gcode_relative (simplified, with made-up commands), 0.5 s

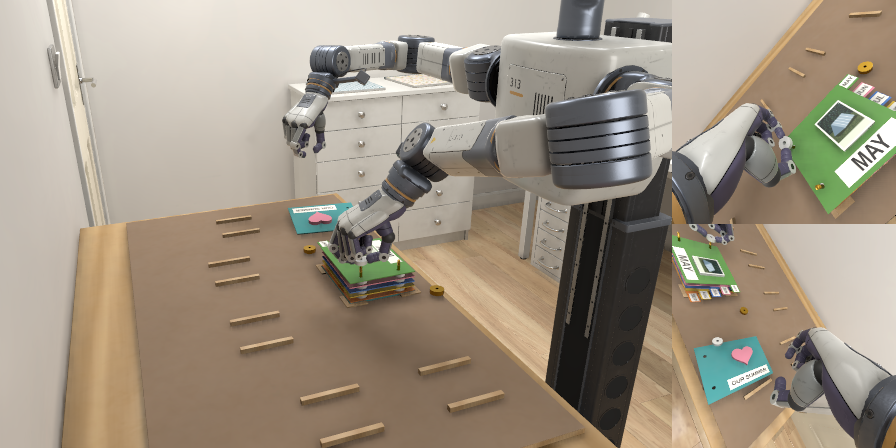R 440 -349 147, 1 0 -100, 83 56 1, 19, tips 17 23 107, 17 71 107, 6 43 74, -10 40 66, -22 39 59. L 480 55 72, 0 0 -100, -97 26 0, 8, tips 18 -31 107, 18 -63 108, 6 -44 67, -10 -42 59, -21 -40 54. Base. Camera 815 876 518, -31 -87 -39, -94 34 -2

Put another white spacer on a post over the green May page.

T1 G91 G1 X0.0 Y0.0 Z0.0 A0.0 B0.0 C0.0 S18.9
T2 G91 G1 X-0.3 Y1.3 Z-6.9 A0.0 B0.0 C0.0 S4.1
